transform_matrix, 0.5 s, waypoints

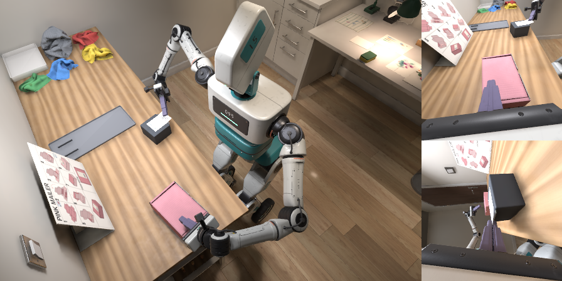R 228 -394 83, 52 84 -15, -27 -1 -96, 1. L 540 135 125, 4 -76 -64, -100 -5 0, 0. Base. Camera 688 494 1157, -39 -44 -81, -73 69 -3
right matrix: 0.813 -0.269 0.517 0.228 -0.539 -0.010 0.842 -0.394 -0.221 -0.963 -0.153 0.083; gripper: 0.001
left matrix: 0.030 -0.999 0.042 0.540 -0.643 -0.052 -0.764 0.135 0.766 -0.004 -0.643 0.125; gripper: 0.000
base: 0.000 0.000 0.000

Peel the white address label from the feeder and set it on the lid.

right matrix: 0.806 -0.293 0.515 0.228 -0.543 -0.018 0.840 -0.394 -0.237 -0.956 -0.173 0.113; gripper: 0.000
left matrix: 0.030 -0.999 0.042 0.540 -0.643 -0.052 -0.764 0.134 0.765 -0.004 -0.644 0.125
